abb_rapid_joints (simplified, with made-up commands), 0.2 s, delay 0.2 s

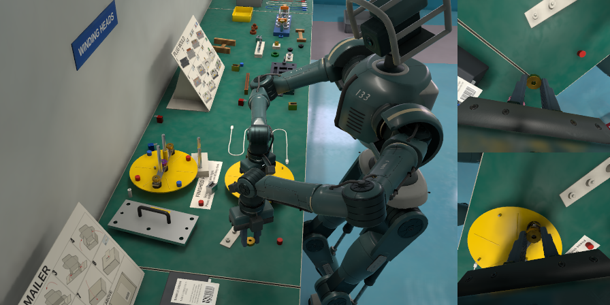R joints 67 15 -83 98 -112 94 141, 397 2 83, -1 0 -100, 87 50 0, 27. L joints 99 52 -115 102 -88 72 151, 460 264 122, 0 0 -100, -97 -23 0, 26. Torso joints 422. Base. Camera 627 1189 1135, -9 -79 -60, -99 12 0
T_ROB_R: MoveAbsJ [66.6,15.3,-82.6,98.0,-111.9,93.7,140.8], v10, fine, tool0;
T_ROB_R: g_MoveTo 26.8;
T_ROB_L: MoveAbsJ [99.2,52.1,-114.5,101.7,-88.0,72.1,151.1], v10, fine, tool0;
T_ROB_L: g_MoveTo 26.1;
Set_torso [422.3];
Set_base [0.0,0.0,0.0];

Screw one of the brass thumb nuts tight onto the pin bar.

T_ROB_R: MoveAbsJ [64.9,15.0,-80.4,97.9,-113.5,95.4,159.1], v50, fine, tool0;
T_ROB_R: g_MoveTo 41.8;
T_ROB_L: g_MoveTo 0.7;
Set_base [0.0,0.1,0.0];
